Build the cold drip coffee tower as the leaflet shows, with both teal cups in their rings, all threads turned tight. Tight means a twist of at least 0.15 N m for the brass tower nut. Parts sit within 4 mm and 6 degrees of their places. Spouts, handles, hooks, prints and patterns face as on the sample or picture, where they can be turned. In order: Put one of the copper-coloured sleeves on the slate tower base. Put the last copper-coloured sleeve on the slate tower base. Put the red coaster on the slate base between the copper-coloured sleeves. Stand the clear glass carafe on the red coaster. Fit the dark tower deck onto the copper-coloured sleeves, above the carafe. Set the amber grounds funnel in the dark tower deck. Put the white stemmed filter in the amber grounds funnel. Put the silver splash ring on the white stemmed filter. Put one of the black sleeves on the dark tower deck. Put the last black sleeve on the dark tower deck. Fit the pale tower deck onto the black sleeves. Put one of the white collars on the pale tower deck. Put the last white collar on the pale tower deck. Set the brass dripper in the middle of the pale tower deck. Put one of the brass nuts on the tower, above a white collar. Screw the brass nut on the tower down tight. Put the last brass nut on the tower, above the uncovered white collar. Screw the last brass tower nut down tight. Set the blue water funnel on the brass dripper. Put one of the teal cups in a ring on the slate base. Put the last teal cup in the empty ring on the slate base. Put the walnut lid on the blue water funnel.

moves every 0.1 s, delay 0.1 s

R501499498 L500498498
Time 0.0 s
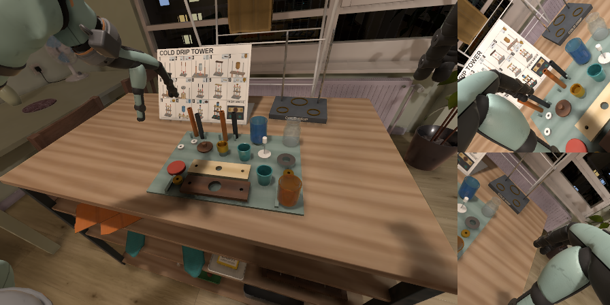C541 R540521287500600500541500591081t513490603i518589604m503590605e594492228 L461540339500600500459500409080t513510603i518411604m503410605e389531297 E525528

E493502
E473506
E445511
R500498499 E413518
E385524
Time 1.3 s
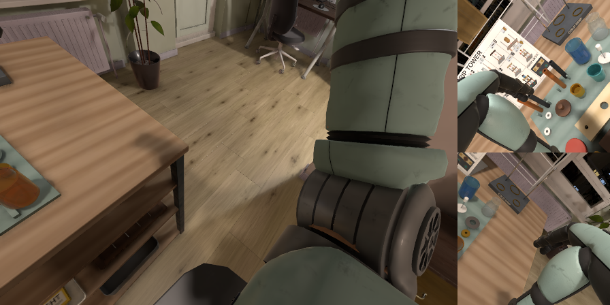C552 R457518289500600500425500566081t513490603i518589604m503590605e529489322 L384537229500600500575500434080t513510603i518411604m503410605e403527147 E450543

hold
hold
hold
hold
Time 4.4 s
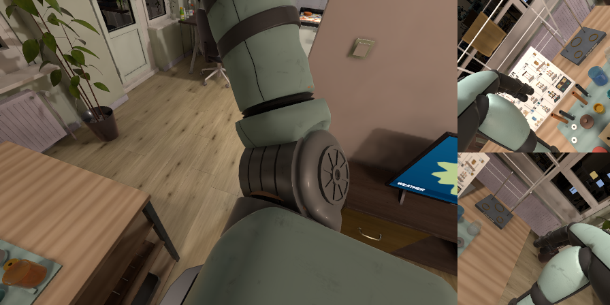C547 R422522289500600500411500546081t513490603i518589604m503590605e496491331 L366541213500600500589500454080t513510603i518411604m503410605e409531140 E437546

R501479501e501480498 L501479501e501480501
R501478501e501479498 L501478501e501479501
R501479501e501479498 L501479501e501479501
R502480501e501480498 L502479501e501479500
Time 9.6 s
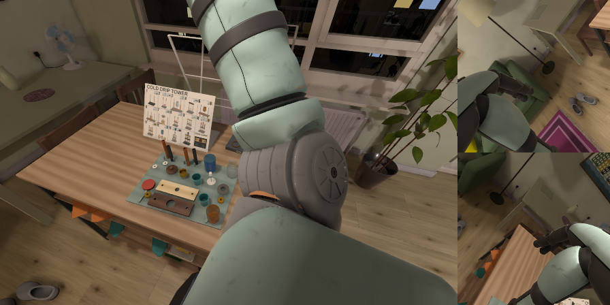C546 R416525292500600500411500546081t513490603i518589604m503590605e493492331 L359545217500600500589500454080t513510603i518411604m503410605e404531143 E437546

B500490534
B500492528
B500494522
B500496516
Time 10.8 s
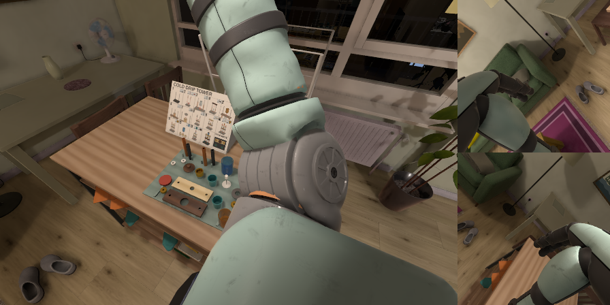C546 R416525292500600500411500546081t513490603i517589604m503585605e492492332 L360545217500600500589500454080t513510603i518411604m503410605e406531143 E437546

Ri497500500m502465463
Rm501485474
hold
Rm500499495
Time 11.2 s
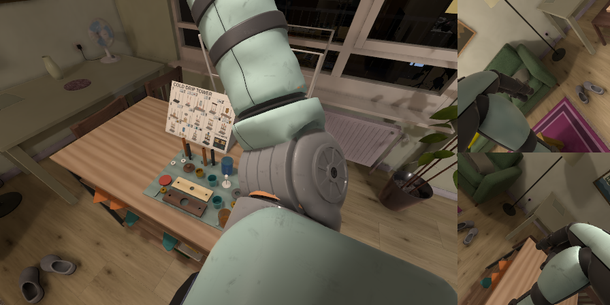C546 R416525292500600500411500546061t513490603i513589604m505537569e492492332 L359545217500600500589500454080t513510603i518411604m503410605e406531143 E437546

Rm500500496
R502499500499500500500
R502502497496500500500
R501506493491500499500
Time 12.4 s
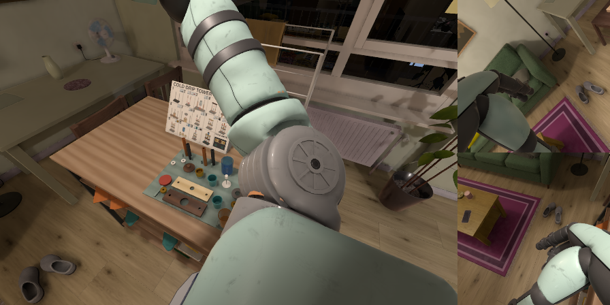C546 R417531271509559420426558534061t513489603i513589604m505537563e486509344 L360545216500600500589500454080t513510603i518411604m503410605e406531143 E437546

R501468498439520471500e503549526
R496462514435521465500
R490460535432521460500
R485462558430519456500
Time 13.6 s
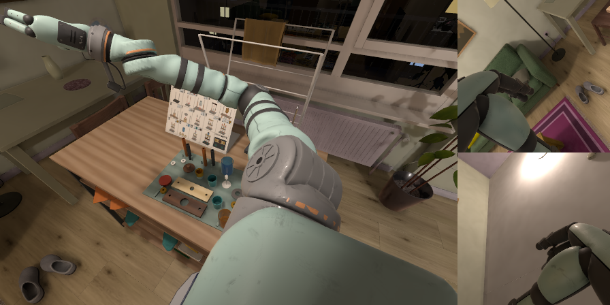C546 R407528361408498539472435429061t513489603i513589604m505537563e519568364 L360545216500600500589500454080t513510603i518411604m503410605e406531142 E437546

R547574567432514478500
R552571552436515481500e545513488
R556565540441516483500e542508487
R558557530448517485500e539505486
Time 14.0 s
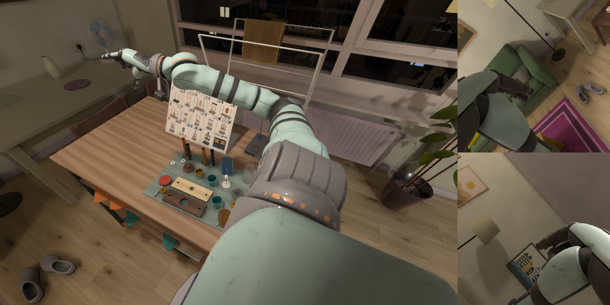C546 R428562388425561524442421519061t513489603i513589604m505537563e540575360 L359545216500600500589500454080t513510603i518411604m503410605e406531142 E437546

R558548522456518486500e534500487
R556540517462518487500e531496488
R553532513468517488500e527493489
R549525510474516489500e524490490
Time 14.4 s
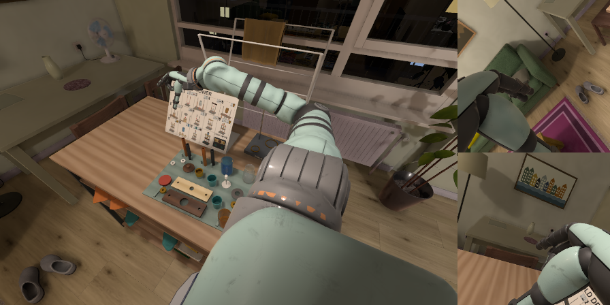C546 R453583397441580494443463573061t513489603i513589604m505537563e556576354 L359545217500600500589500454080t513510603i518411604m503410605e405531142 E437546

R543519507480514490500e520490491
R536513504484511492500e515492493
R528508502488508494500e511493495
R519505500492506495500e509494496
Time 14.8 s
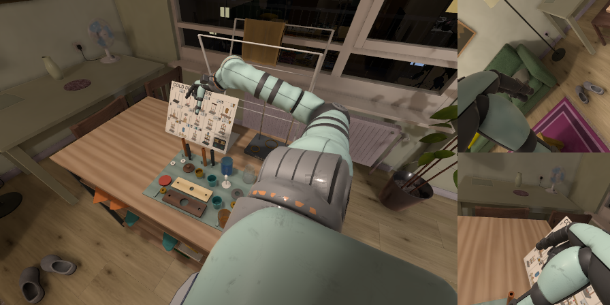C546 R470591399448583480456493589061t513489603i513589604m505537563e565573349 L359545217500600500589500454080t513510603i518411604m503410605e405531142 E437546

R511502500496504497500
hold
hold
hold
hold
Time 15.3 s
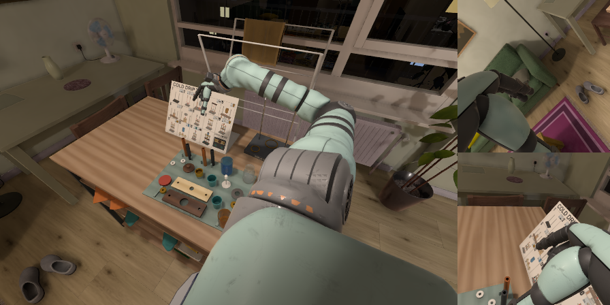C546 R474592399450584478460500592061t513489603i513589604m505537563e567571348 L359545217500600500589500454080t513510603i518411604m503410605e405531142 E437546

R501498498
R501497497
hold
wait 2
R500494499t500505501i500496501
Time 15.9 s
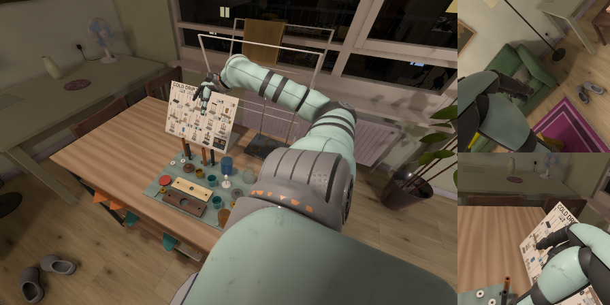C546 R474592399450584478460500592061t513489603i513589604m505537563e567571348 L359545217500600500589500454080t513510603i518411604m503410605e405531142 E437546

R500493499500501500500t500510501i500490501
R501507499500502500500t500512501i500487501
R501523499500503500500t500513500i500487500
R501537499500504500500t500512500i500488500
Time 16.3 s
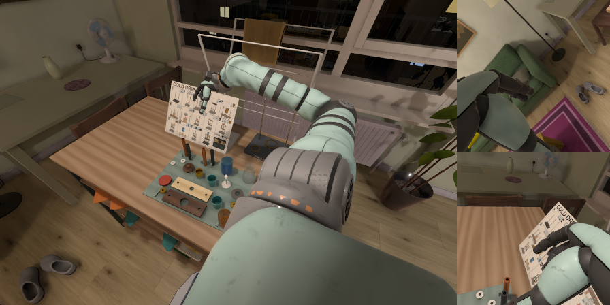C546 R474593399450584479461500592047t513499605i513579605m505537563e567571348 L359545217500600500589500454080t513510603i518411604m503410605e405531142 E437546

R501546499500505500500t500512500i500488500
R501550499500504500500
R501550499500503500500t500511499i500490499m500500499
R500548499500503500500t500499500i500499500e492533487
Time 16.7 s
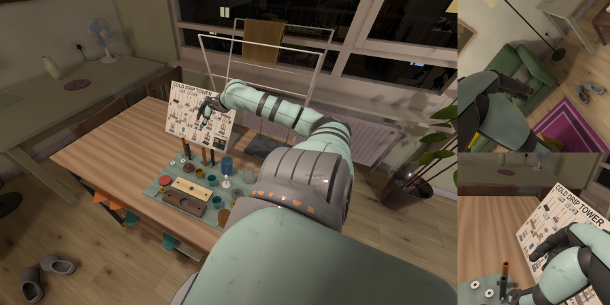C546 R474612399449584482467500594026t513512605i513564605m505537563e567582345 L359545217500600500589500454080t513510603i518411604m503410605e405531142 E437546

R500546499t500502500i500498500
R501537498t501507499i501492499
R501527499500501500500t502525493i503476492m500500498
R501516499t500501500i499500500m500500501
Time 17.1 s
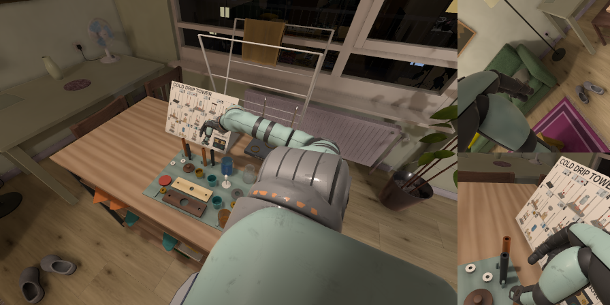C546 R474633399448584483469501595018t513517604i513559605m505537562e563594339 L359545217500600500589500454080t513510603i518411604m503410605e405531142 E437546

R501507499i498509502
hold
R501499499
hold
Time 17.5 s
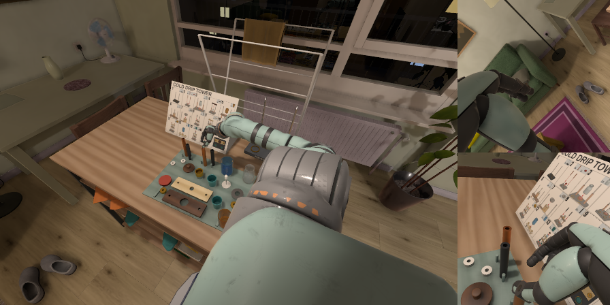C546 R474638399448584483470501595015t513520604i513558605m505537563e562597338 L359545217500600500589500454080t513510603i518411604m503410605e405531142 E437546

hold
R501504500501500500500
R502510499
R501516499
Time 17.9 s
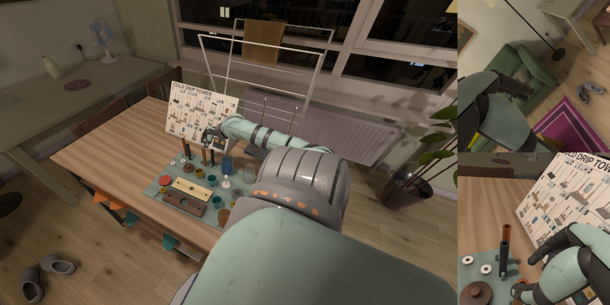C546 R474640399448584484470500595018t513518604i513560605m505537563e562597338 L359545217500600500589500454080t513510603i518411604m503410605e405531142 E437546

R501521499
R501519499
R501515500501501500500
R501509500
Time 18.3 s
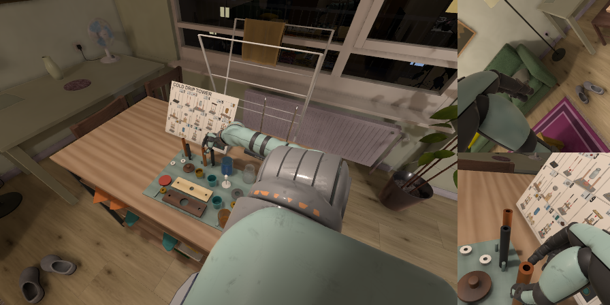C546 R475649399448584484470500595018t513518604i513560605m505537563e560601336 L359545217500600500589500454080t513510603i518411604m503410605e405531142 E437546

R500504499
hold
R501499499
Rt500503500i500498500
Rt500505500i500496500
Ri500496500
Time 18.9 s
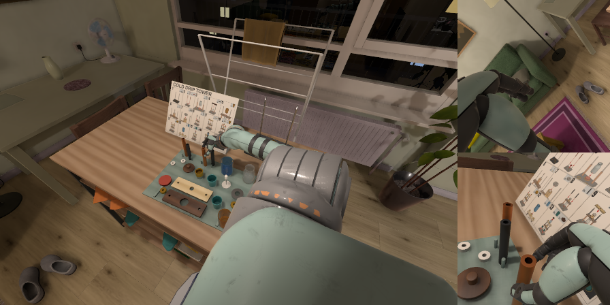C546 R474651399448584485471499596018t513518604i513560605m505537563e559603335 L359545217500600500589500454080t513510603i518411604m503410605e405531142 E437546

Rt500504500i500496500
Rt500504500i500496500
Ri500496500
Rt499503500i500495500
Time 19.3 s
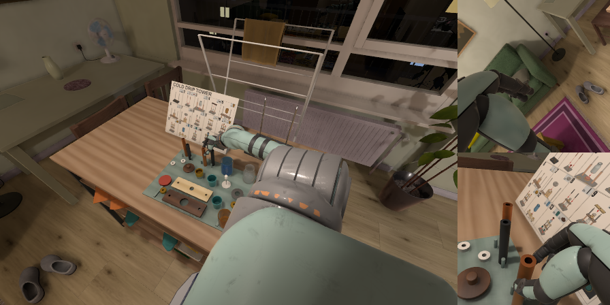C546 R474651399448584485471499596008t513525604i513554605m505537563e559603335 L359545217500600500589500454080t513510603i518411604m503410605e405531142 E437546

Rt499504500i500495500
Rt499500500i500498500
Rt501504499i501496499m500500499
Rt501509497i501491497m500500497
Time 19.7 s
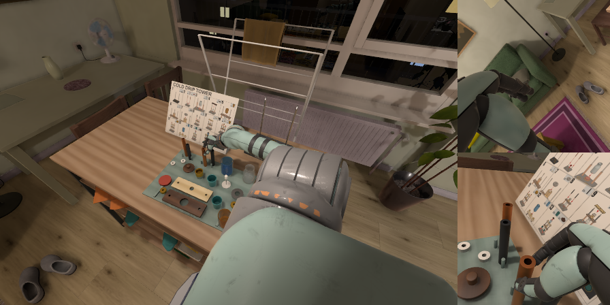C546 R474651399448584485471499596006t512526605i513551606m505537563e559603335 L359545217500600500589500454080t513510603i518411604m503410605e405531142 E437546

Rt502512496i502489496
Rm500500497
Rt501512497i502488496m500500497
hold
Rm500500497
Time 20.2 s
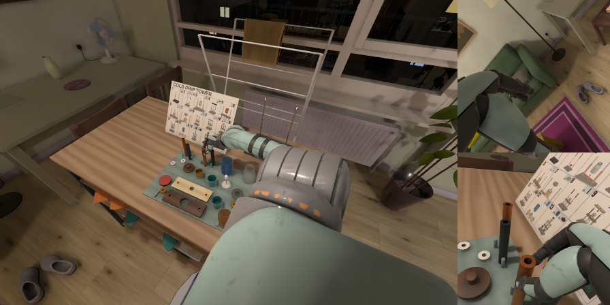C546 R475651399448584485471499596004t513527604i513550605m505537559e559603335 L359545217500600500589500454080t513510603i518411604m503410605e405531142 E437546

hold
R501497499
R501489499t501512496m500500498
R501478500
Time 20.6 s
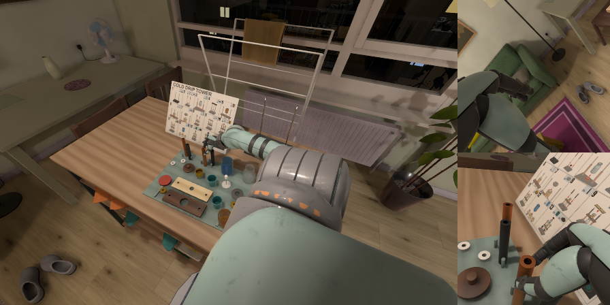C546 R475651399448584485471499596004t513527605i513550605m505537556e559603335 L359545217500600500589500454080t513510603i518411604m503410605e405531142 E437546

R501464500
R502452500m500501498
R508447503500502500500
R515448507500505500500
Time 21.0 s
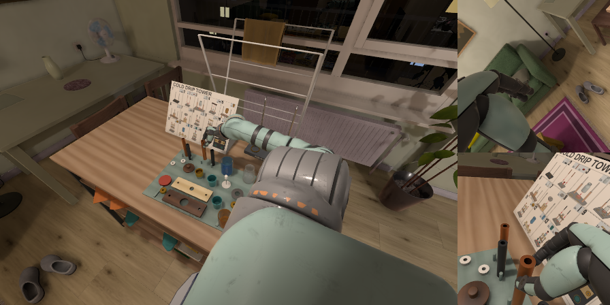C546 R475637399448584485471499596004t513528604i513551605m505537554e563596338 L359545217500600500589500454080t513510603i518411604m503410605e405531142 E437546

R522451511500507500500
R526454514500508500500
R530458516500509500500e515479499
R533462518500511500500
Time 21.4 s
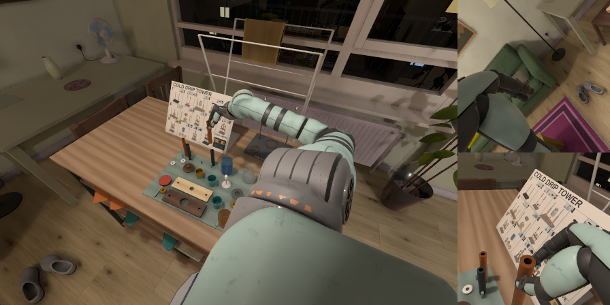C546 R484616405447584490480499598004t513528604i513551605m505538553e570584340 L359545217500600500589500454080t513510603i518411604m503410605e405531142 E437546

R536464519500512500500
R537466520500512500500
R538469521501512500500
R539471521501513500500
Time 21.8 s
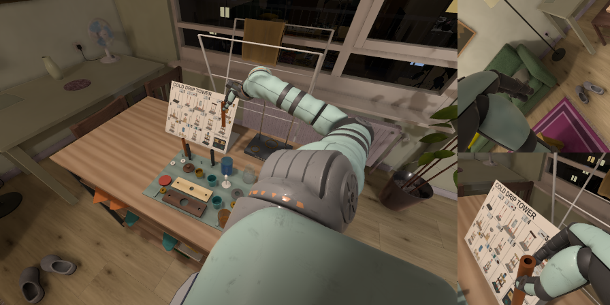C546 R499600413446584499498499600004t513528604i513551605m505538553e576576339 L359545217500600500589500454080t513510603i518411604m503410605e405531142 E437546

R541473522500514500500
R542474523500514500500
R542476524501514500500
R543479524501514500500
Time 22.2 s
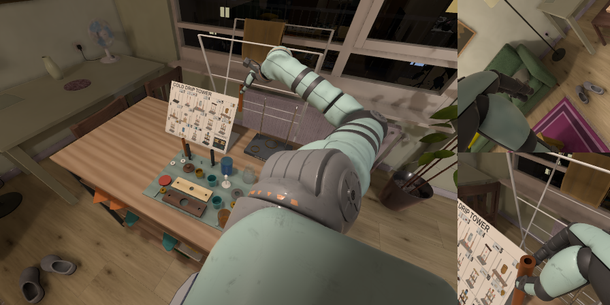C546 R517588424447584510517499598004t513528604i513551605m505538553e579570338 L359545217500600500589500454080t513510603i518411604m503410605e405531142 E437546

R544482524501515499500
R542486523501515499500
R536493520501512500500
R528499515501510500500
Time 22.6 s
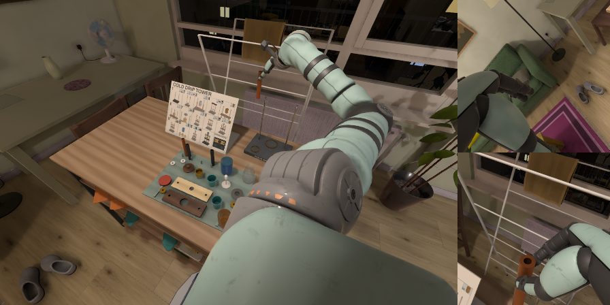C546 R535581434450584522538499593004t513528604i513551605m505538553e579566339 L359545217500600500589500454080t513510603i518411604m503410605e405531142 E437546

R516503508501506499500
R506504503
R502502500500501499500
hold
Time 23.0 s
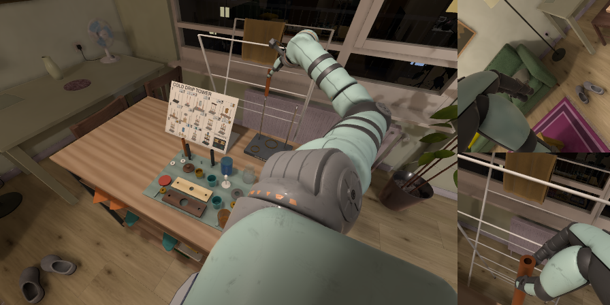C546 R543582439452584527546498589004t513528604i513551605m505538553e579566339 L359545217500600500589500454080t513510603i518411604m503410605e405531142 E437546

hold
hold
hold
R500499499
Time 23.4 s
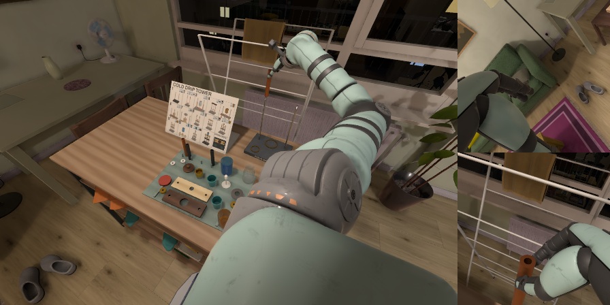C546 R543582439453584527546498589004t513528604i513551605m505538553e579566339 L359545217500600500589500454080t513510603i518411604m503410605e405531142 E437546

R500501499
R499502499
R499502499t503512496
R500502499
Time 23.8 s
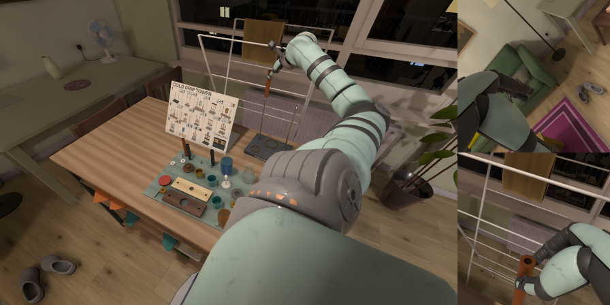C546 R543583439453584527546498589004t513528604i513551605m505538553e579567339 L359545217500600500589500454080t513510603i518411604m503410605e405531142 E437546

R501503499
R500504499
R500505499
R501499500t500511496
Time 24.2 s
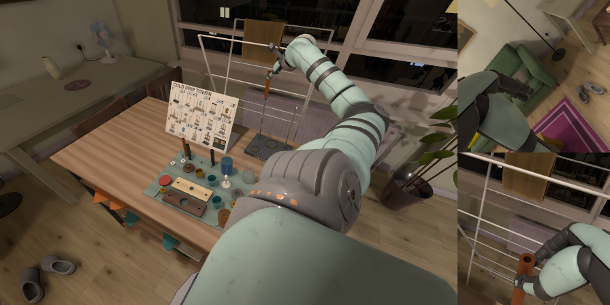C546 R543584440453584527546497589004t515528604i513551605m505538553e579568340 L359545217500600500589500454080t513510603i518411604m503410605e405531143 E437546

R501498501
R500500502
hold
hold
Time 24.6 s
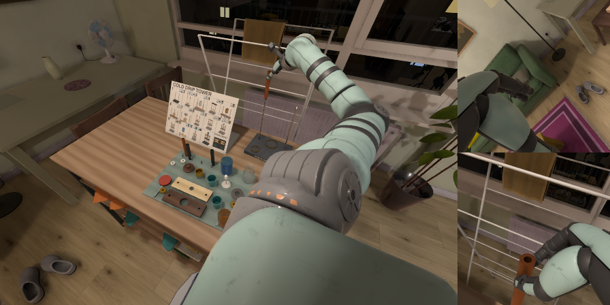C546 R543584440453584527546498589004t515527604i513550605m505538553e578567340 L359545217500600500589500454080t513510603i518411604m503410605e405531142 E437546

hold
R500498499
R500497499
R500496500
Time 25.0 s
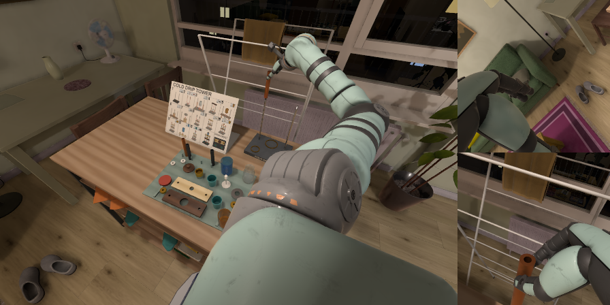C546 R543584440453584527546498589005t514527604i513550605m505538553e578567340 L359545217500600500589500454080t513510603i518411604m503410605e405531143 E437546

R500496500
R499496499t499512497
hold
R500497498
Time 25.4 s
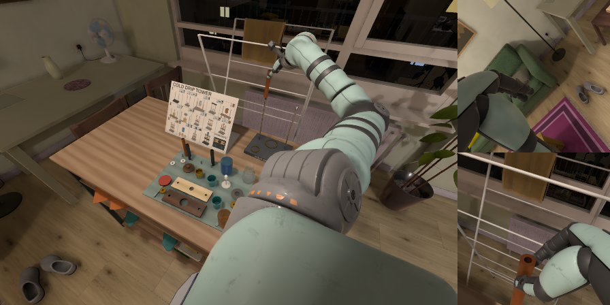C546 R543583440453584527546498589005t514527604i513550605m505538553e578567339 L359545217500600500589500454080t513510603i518411604m503410605e405531142 E437546

hold
hold
R501497498
R501496497
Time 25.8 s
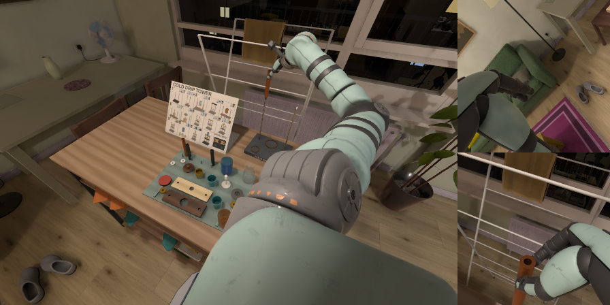C546 R543583440453584527546498589005t512527604i513550605m505538553e578567340 L359545217500600500589500454080t513510603i518411604m503410605e405531142 E437546

hold
R500497498t502512496
hold
hold
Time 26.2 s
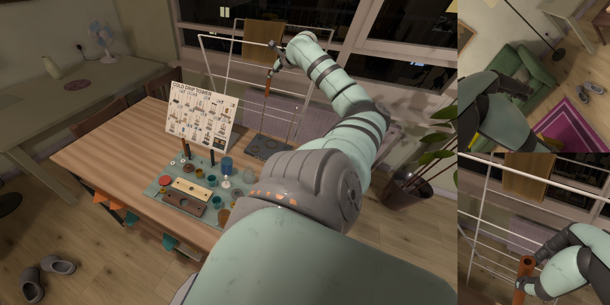C546 R543583439453584527546498589005t512527604i513550605m505538553e579567339 L359545217500600500589500454080t513510603i518411604m503410605e405531142 E437546

hold
R499499499
R499501499
R499502499
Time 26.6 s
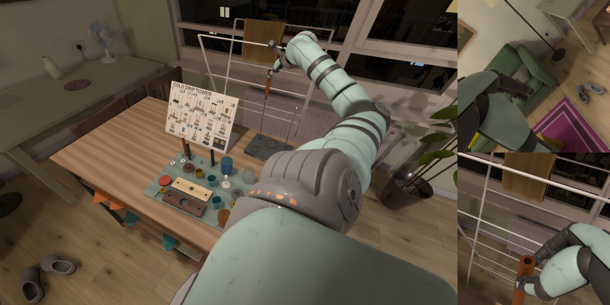C546 R543583439453584527546498589004t513528604i513551605m505538553e579567339 L359545217500600500589500454080t513510603i518411604m503410605e405531142 E437546

R500502499
R500502498
R500503498
R500505499
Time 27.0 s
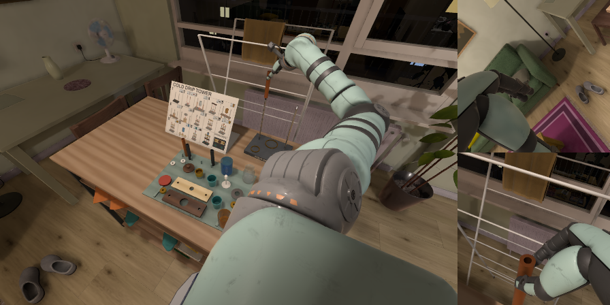C546 R543584439453584527546498589004t513528604i513551605m505538553e579567339 L359545217500600500589500454080t513510603i518411604m503410605e405531142 E437546

R500498500
R501497501
hold
hold
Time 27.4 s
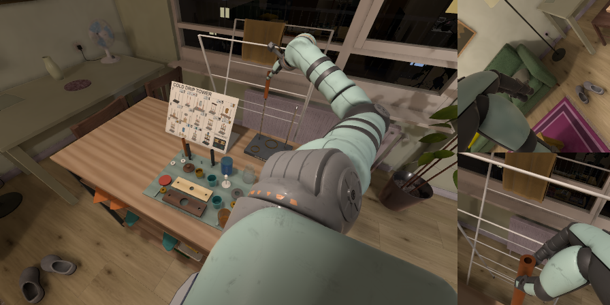C546 R543584439453584527546498589004t513528604i513551605m505538553e579567340 L359545217500600500589500454080t513510603i518411604m503410605e405531143 E437546

hold
hold
R500497499
R500496499
